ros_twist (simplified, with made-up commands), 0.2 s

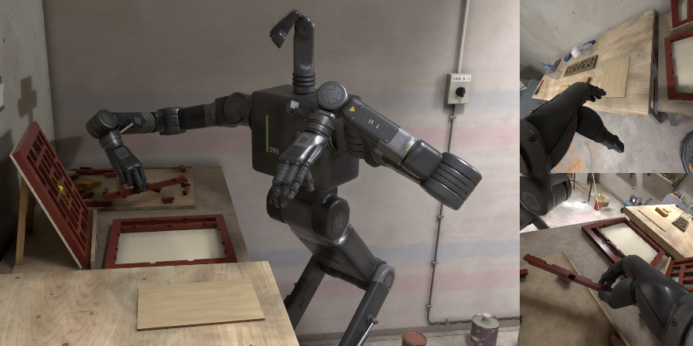R 314 -384 927, -25 2 -97, 13 99 -1, 7, tips 15 34 124, 24 56 125, 7 57 125, -10 43 56, -22 41 51. L 337 254 1081, 0 0 -100, -100 0 0, 96, tips 15 12 123, 21 -106 124, 4 -106 125, -13 -107 122, -28 -104 102. Base. Camera 1239 1021 1497, -69 -66 -30, -70 72 2

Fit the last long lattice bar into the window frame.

right_twist: {linear: {x: 0.036, y: 0.099, z: 0.018}, angular: {x: -0.01, y: -0.02, z: 0.70}}
right_gripper: {position: 0.000}
right_thumb: {thumb_x: -0.004, thumb_y: -0.019, thumb_z: 0.004}
right_index: {index_x: -0.002, index_y: 0.012, index_z: 0.003}
right_middle: {middle_x: 0.003, middle_y: 0.005, middle_z: 0.003}
right_ring: {ring_x: 0.000, ring_y: 0.000, ring_z: 0.000}
right_little: {little_x: 0.000, little_y: 0.000, little_z: 0.000}
left_twist: {linear: {x: 0.002, y: 0.000, z: -0.001}, angular: {x: 0.00, y: 0.00, z: 0.00}}
left_gripper: {position: 0.096}
left_thumb: {thumb_x: 0.000, thumb_y: 0.000, thumb_z: 0.000}
left_index: {index_x: 0.000, index_y: 0.000, index_z: 0.000}
left_middle: {middle_x: 0.000, middle_y: 0.000, middle_z: 0.000}
left_ring: {ring_x: 0.000, ring_y: 0.000, ring_z: 0.000}
left_little: {little_x: 0.000, little_y: 0.000, little_z: 0.000}
cmd_vel: {linear: {x: 0.000, y: 0.000}, angular: {z: 0.00}}
